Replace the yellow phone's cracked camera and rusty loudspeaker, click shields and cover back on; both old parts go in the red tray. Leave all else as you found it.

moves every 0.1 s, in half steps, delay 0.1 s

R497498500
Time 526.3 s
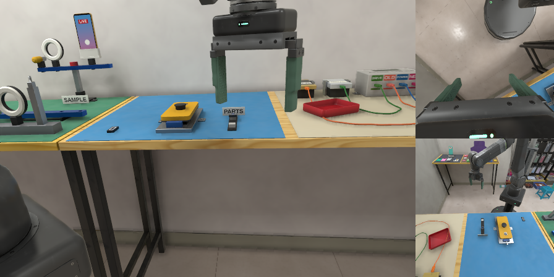C520 R513526353500600500423500564110e432422346

R497500505500502500500
R494500508499506502500
R489502519498514506500
R485502531497522508500
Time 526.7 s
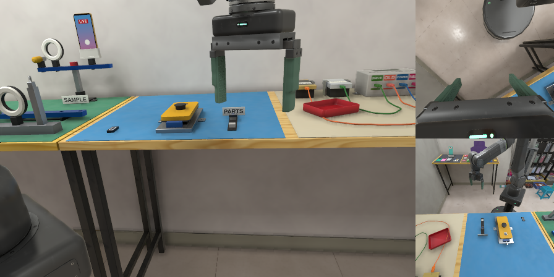C520 R512526354499600499425499566110e432422347

R481504540496528509500
R477504545496532512500
R478504548496532512500
R478504548496532512500
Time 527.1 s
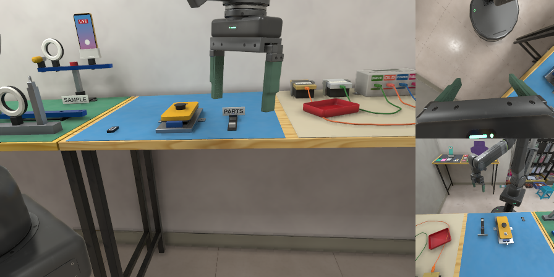C520 R508527363490599498442496581110e434423350

R475506549496534512500
R475506549496534512500
R477504550498534513500
R477504550499534512497
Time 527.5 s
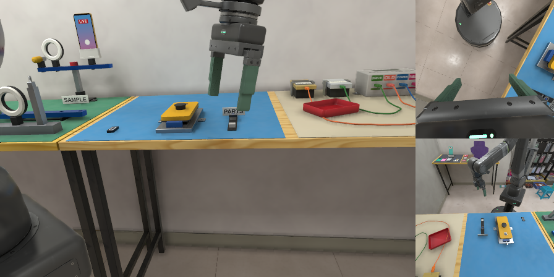C520 R504528373482598498462495592110e437424355

R477504550499534512500
R475504551499534512495
R477504552501534513500
R477504552501534513497
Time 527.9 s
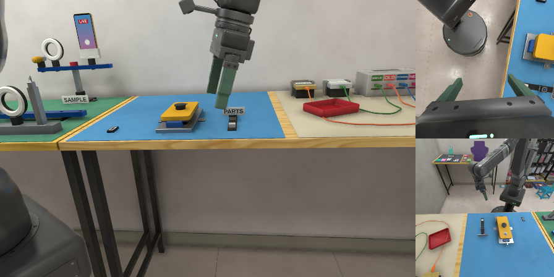C520 R499530384473596502488494599105e439426358

R478504551501534513500
R477504552503534512496
R477504552503534512500
R478504551503534512495
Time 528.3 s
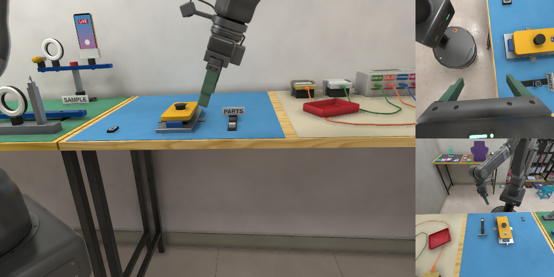C520 R494531398465593513519493598098e440427362

R477504552503534512500
R477504552506534512495
R480504552506532512500
R480504552506532512495
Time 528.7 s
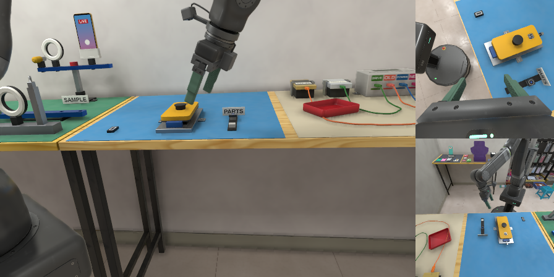C520 R490532408461589524541494591088e441428364

R480504555507534510500
R480504552507534510493
R480502552507534510500
R482502553509534511494
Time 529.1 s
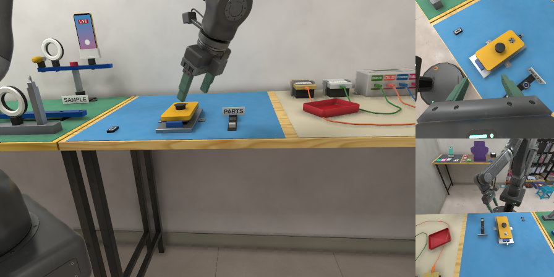C520 R485534422462584540566495575076e440428366

R483504552510534510500
R483504552510534510493
R483502552509534509500
R483504552509534509495
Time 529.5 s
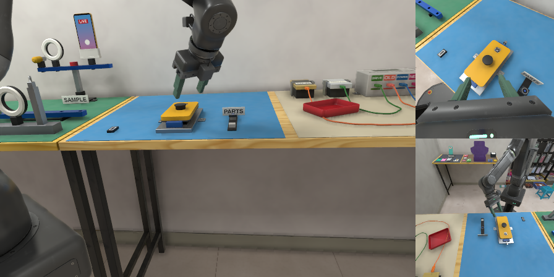C520 R482535434468577554584497554063e439428367

R485502548510532507500
R486502544509528509500
R489502532507522507500
R492502519505514503500
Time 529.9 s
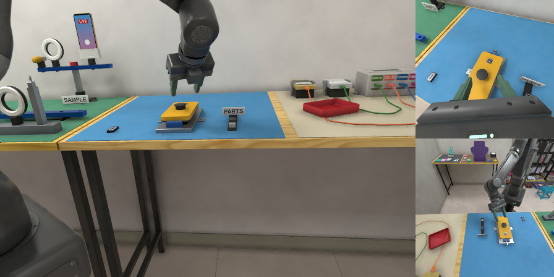C520 R479536444477572565594500534058e436427368

R496498509502508501500
R498498503500504500497
R497498500500500500497
R498498499501498498497
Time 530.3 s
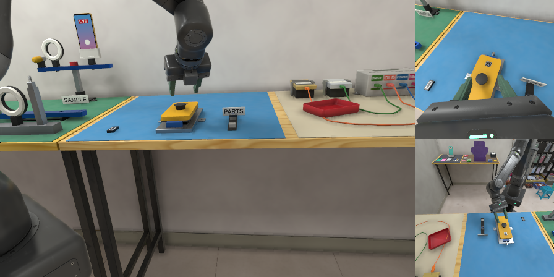C520 R478536446480571567596500528058e435427369

hold
R498500499500500500500
hold
R498498499
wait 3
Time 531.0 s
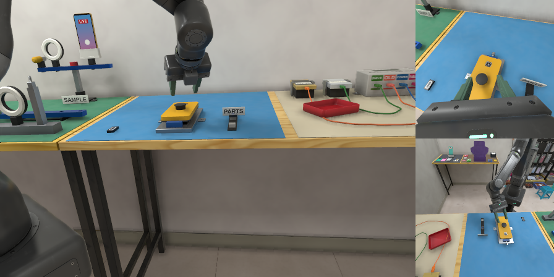C520 R478536446480571567596500529055e435427369

hold
hold
R497498498
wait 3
R493504503
R489512509
R483522517
R479528522
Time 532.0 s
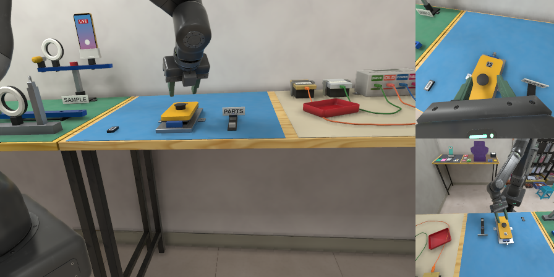C520 R477537447480571567596500529055e435428370

R484530516
R491528506
R498524499
R500518497
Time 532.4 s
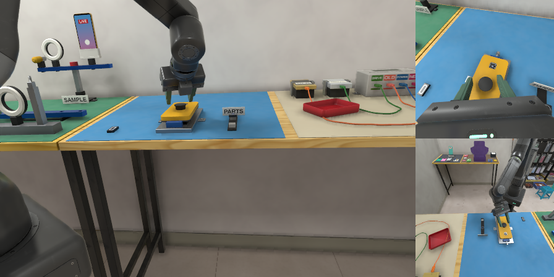C520 R474544451480571567596500529055e437430374

R498510499
hold
hold
R498498499500500500460
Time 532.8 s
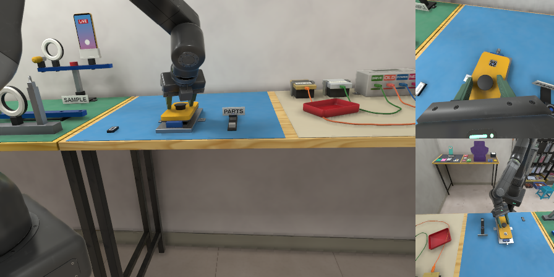C520 R474547451480571567596500529055e439431376

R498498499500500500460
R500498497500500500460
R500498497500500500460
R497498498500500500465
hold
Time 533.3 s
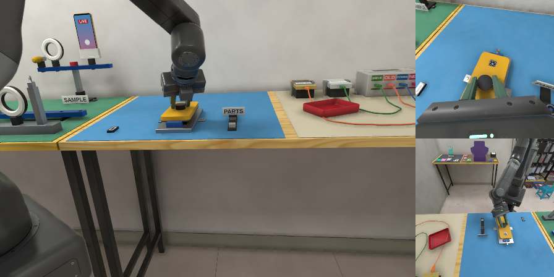C520 R474547451480571567596500529034e439431376

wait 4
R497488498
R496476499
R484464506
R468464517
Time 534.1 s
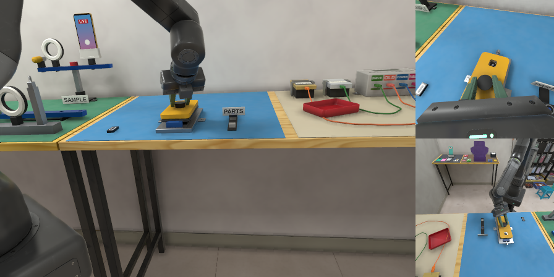C520 R474545451480571567596500529033e437430375

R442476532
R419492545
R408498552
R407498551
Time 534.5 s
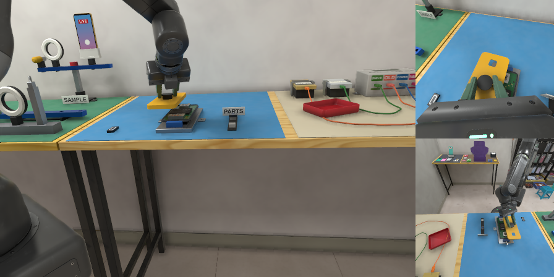C520 R462540458480571567596500529035e429427374

R409498551
R411498549
R411498549
R411502549
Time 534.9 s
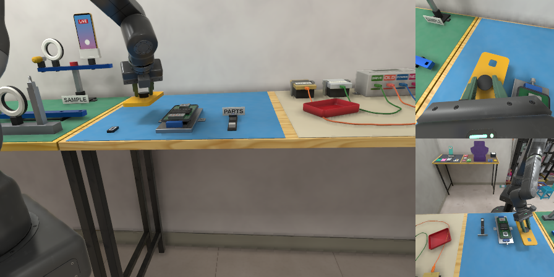C520 R442540470480571567596500529033e420427378

R422522543
R439542533
R468550517
R490550503
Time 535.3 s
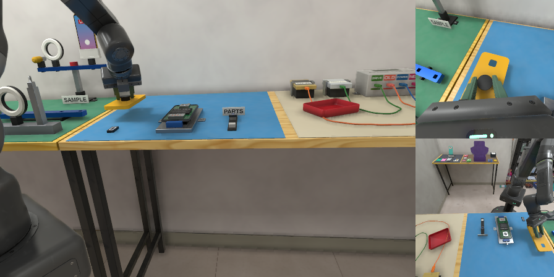C520 R425545480480571567596500529033e414429386

R501538498
R502522497500500500515
R501508496
hold
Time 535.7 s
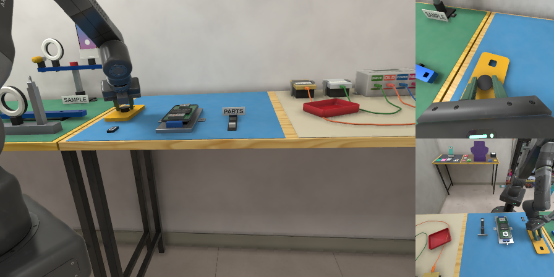C520 R423553481480571567596500529033e416433392

R500500497
hold
hold
hold
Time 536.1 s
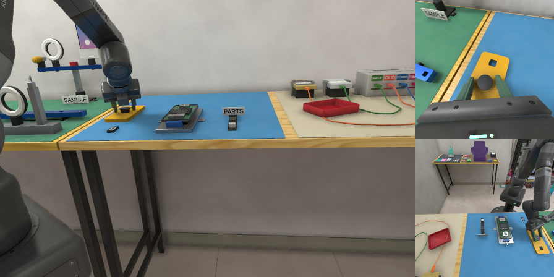C520 R423554480480571567596500529048e416433393

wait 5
R500488497
R502474497
R508456496500502500500
R519446491500504500500
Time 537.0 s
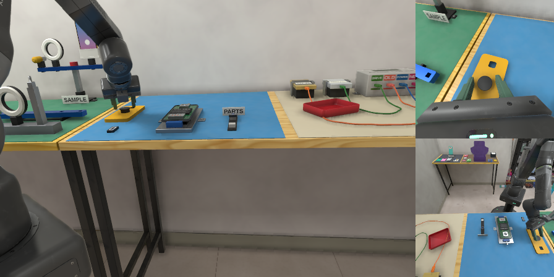C520 R424551480480571567596500529048e415432391

R547454482500510500500
R575470475500518500500
R590484471500522500500
R593494470500522500497
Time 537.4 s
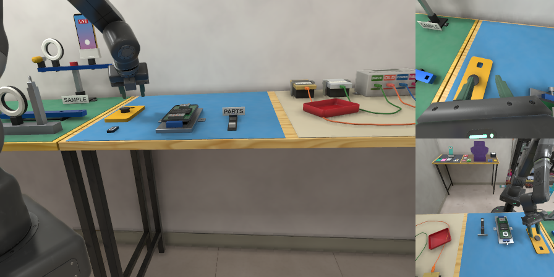C520 R434542477485571569598500521048e416428383

R594498469498520499500
R594500469498522499500
R593500470500522500500
R590500471500522500500
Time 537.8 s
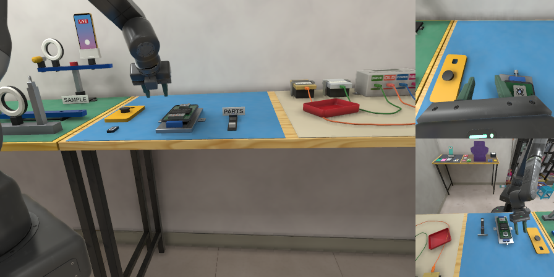C520 R457542470498572570600501502045e422428380

R581498472498520499500
R566498476500516497500
R546498484501510498500
R527498490500506500500
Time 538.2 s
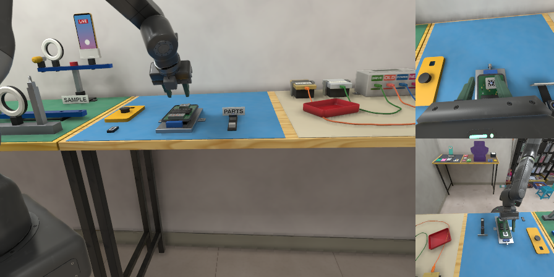C520 R474542465507572569599500489045e427428378

R512498494
hold
hold
hold
hold
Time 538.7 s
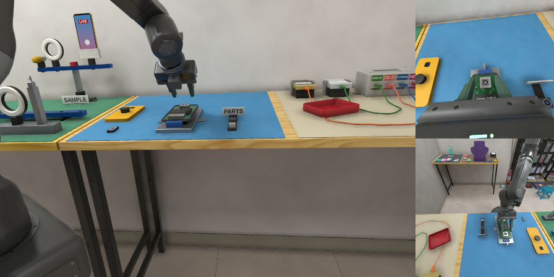C520 R476541464508572569599500488045e429429378

hold
R498500499
hold
R498498499
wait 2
R498508503
R500516507
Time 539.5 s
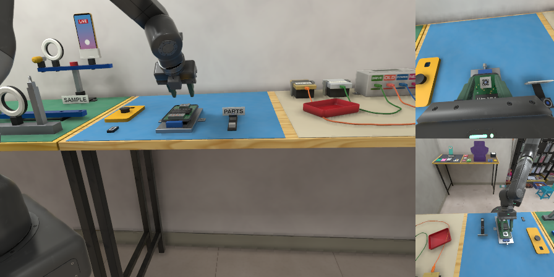C520 R476542464508572569599500488045e428429378

R501524508
R501528506
R499526502
R498518499
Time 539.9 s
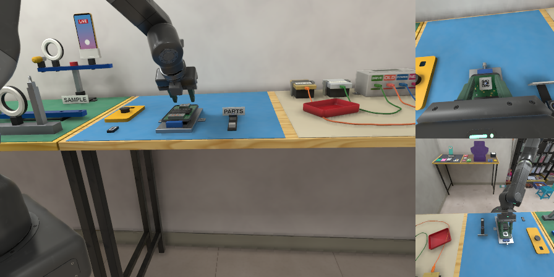C520 R476547466508572569599500488045e431431382

R498508499
hold
hold
R500498497500500500480
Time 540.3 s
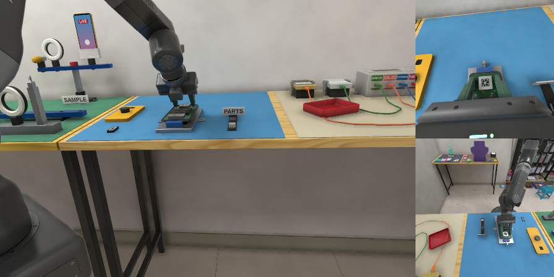C520 R476550466508572569599500488045e432432383

hold
hold
hold
hold
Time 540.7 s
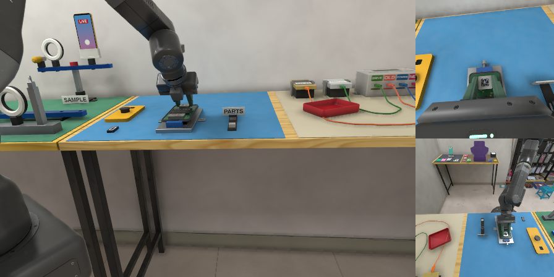C520 R477550466508572569599500487030e432432383

hold
R498490499500500500493
R496480499500500500504
R490462500
R478458504500498500500
R447472509500492500500
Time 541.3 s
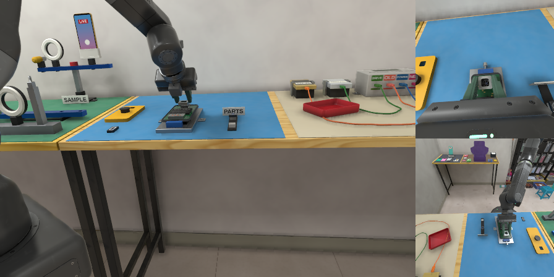C520 R476547466508572569599500487030e430430381

R415490515500488500500
R403498519501486498500
R406504518500486500500
R427528512500490500500
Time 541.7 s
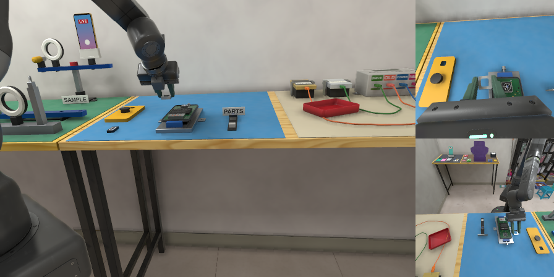C520 R460542469504572569600500495030e422428379

R451552507500494500500
R475556504
R493546500
R500532497
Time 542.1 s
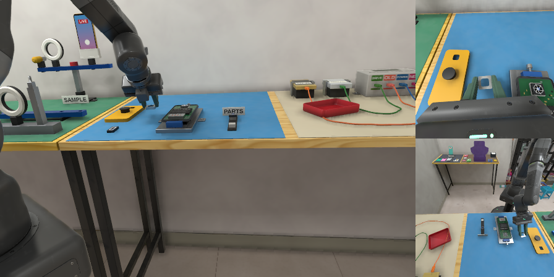C520 R448551472500572569600500500030e421430386

R501520498500498500514
R501510498
hold
hold
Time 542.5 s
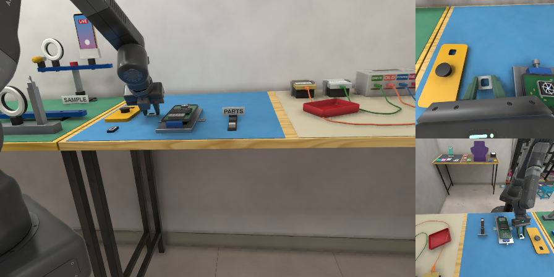C520 R448557472499572569600500501032e424433389

hold
hold
R500488497
R500476497
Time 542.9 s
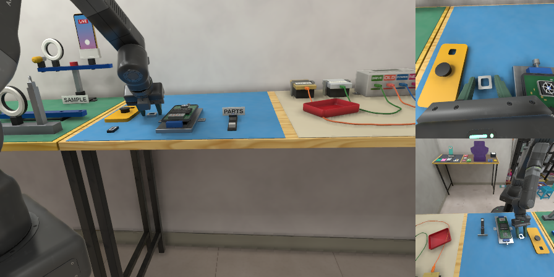C520 R448557472499572569600500501044e424433389

R502460497
R511446495500502500497
R535442488502506501497
R560448482502510501500
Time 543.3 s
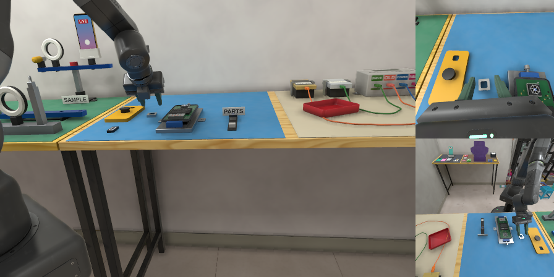C520 R449549471499572569600500501044e421429384

R578468477500512500500
R586486476500512497497
R578496477500512500500
R563498481500510500500
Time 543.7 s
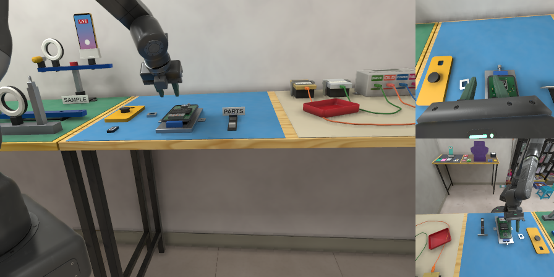C520 R467541466506572569600500492038e424428378

R544498487501506498500
R526498491501504498500
R511498495
R502498497
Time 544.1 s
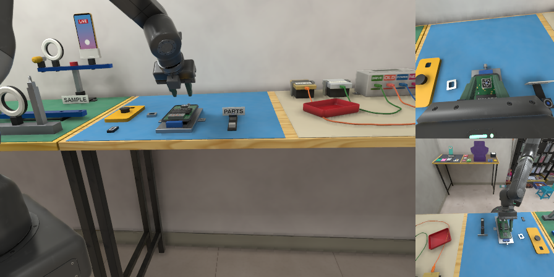C520 R476541464509572569599500488038e428428378

hold
hold
R499506502
R499516504
R500526507
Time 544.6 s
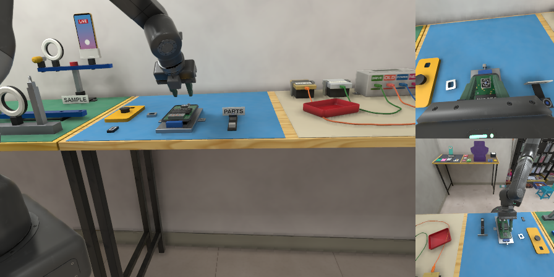C520 R476542464509572569599500487038e428429378

R500528507
R499526504
R500518500
R501508498
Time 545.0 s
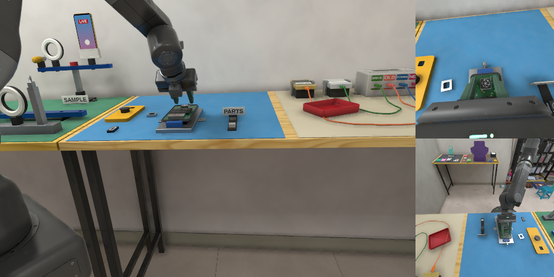C520 R476548466509572569599500487038e431431383

hold
R498498499
R498498499500500500481
hold
hold
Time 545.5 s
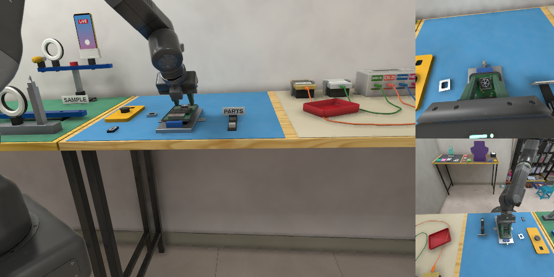C520 R477549466509572569599500487038e432432383

hold
hold
hold
R498498499500500500495
hold
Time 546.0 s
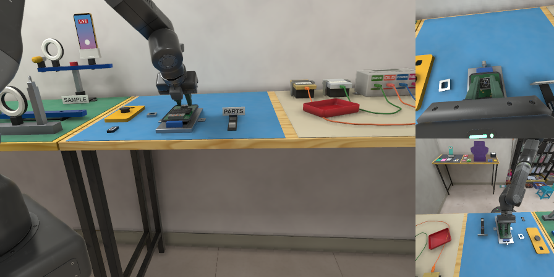C520 R477549466509572569599500487023e432432383

hold
R498488499
R498474499
R501452498
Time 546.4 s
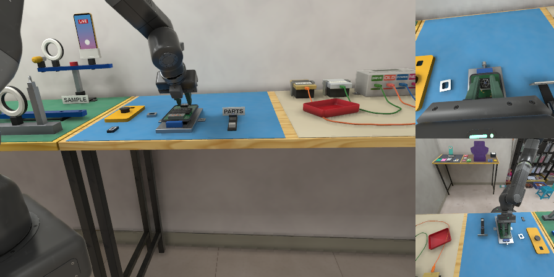C520 R477547466509572569599500487023e432432383

R512438497
R547450492500504500500
R586472490500508500500
R603490490500508500500
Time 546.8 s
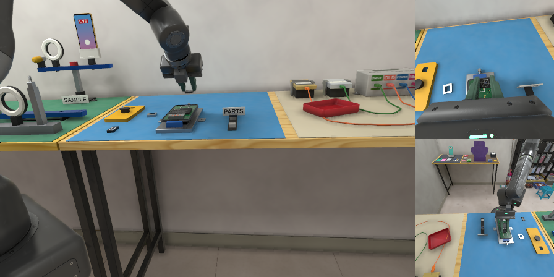C520 R484537465510572569599500485023e429429378

R606496490500508500500
R607498488500508500500
R607498488501510498500
R607498488501510498500
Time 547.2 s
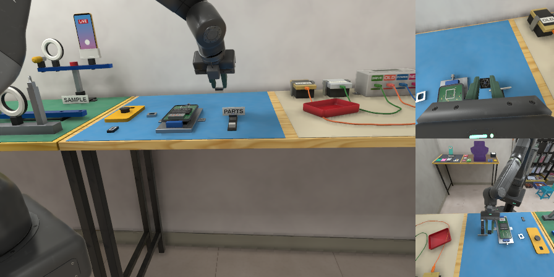C520 R508536463514572568598501479023e440433379

R607498488501508498500
R606498490500508500500
R604498489500510500500
R604498489501510498500
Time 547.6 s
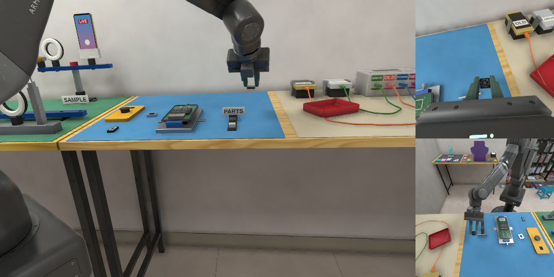C520 R532536461518572567596501473023e452440381

R607498488501508498500
R607498488500508500500
R606498490498510499500
R606498490500510497500
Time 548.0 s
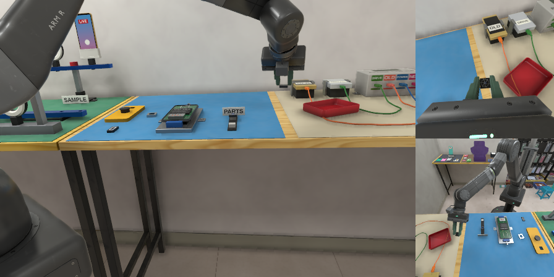C520 R556536458522572565594501467023e465451383

R604498489501508498500
R604498489501508498500
R603500490501510498500
R587514491501508498500
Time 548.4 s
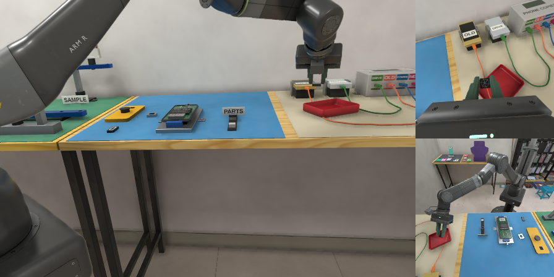C520 R577536456526572564592500461023e479466385

R569526493501506498500
R540528496
R511524498
R497512500
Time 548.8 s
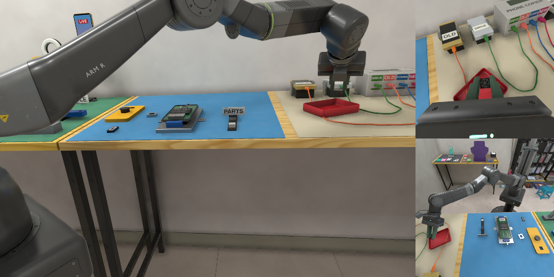C520 R593542455529572563590500457023e489484386

hold
R497498500
hold
R496500499
R493510500
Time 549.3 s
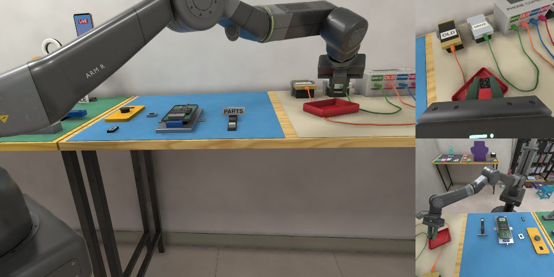C520 R593544455530572563590500457023e489484386

R490522500
R492536501
R493546500
R496540499
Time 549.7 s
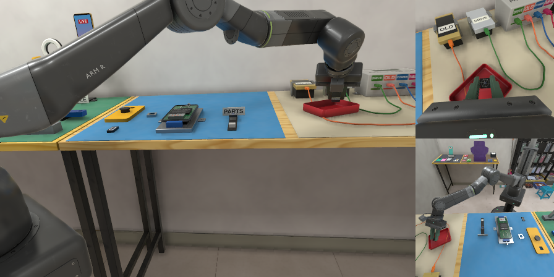C520 R592549455530572563590500457023e489485387

R497524498500500500510
R498508499
hold
hold
